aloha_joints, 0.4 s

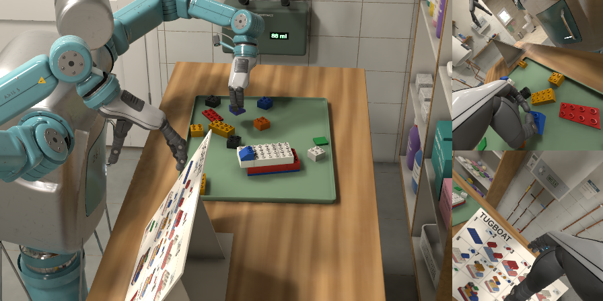R joints 52 124 5 113 123 -81 22, 369 -391 320, 0 0 -100, 100 0 0, 96, tips 15 -12 123, 21 106 124, 4 106 125. L joints 117 68 -101 105 126 -69 -60, 471 260 53, -1 1 -100, 3 100 1, 0, tips 17 -36 106, 19 -55 108, 6 -45 63. Torso joints 169. Base. Camera 620 -1457 1036, -9 84 -54, 100 10 -1
[2.045, 1.180, -1.755, 1.840, 2.201, -1.213, -1.055, 0.00, 0.017, -0.036, 0.106, 0.019, -0.055, 0.108, 0.006, -0.045, 0.063, 0.902, 2.162, 0.088, 1.978, 2.147, -1.409, 0.388, 1.00, 0.015, -0.012, 0.123, 0.021, 0.106, 0.124, 0.004, 0.106, 0.125, 0.169, 0.000, 0.000, 0.000]

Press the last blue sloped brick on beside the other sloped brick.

[2.108, 1.215, -1.810, 1.978, 2.050, -1.017, -0.657, 0.00, 0.019, -0.041, 0.104, 0.020, -0.051, 0.105, 0.006, -0.045, 0.064, 0.899, 2.159, 0.085, 1.982, 2.143, -1.404, 0.390, 1.00, 0.015, -0.012, 0.123, 0.021, 0.106, 0.124, 0.004, 0.106, 0.125, 0.171, 0.000, 0.000, 0.000]
